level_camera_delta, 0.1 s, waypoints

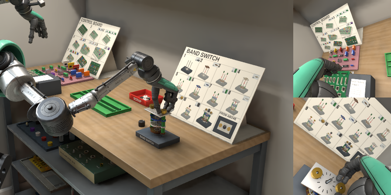R 63 552 1394, -1 100 -1, 81 1 59, 22, tips 13 28 124, 24 64 125, 6 67 126, -10 43 57, -22 42 52. L -480 397 1845, 0 100 0, -32 0 -95, 96, tips 15 12 123, 21 -106 124, 4 -106 125, -13 -107 122, -28 -104 102. Base. Camera 1525, 0 34 94, 100 -1 0

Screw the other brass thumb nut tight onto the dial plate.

R500500498501465499496t503502500i500497501m500498500r500498510l501498508 L500500500 B500500500
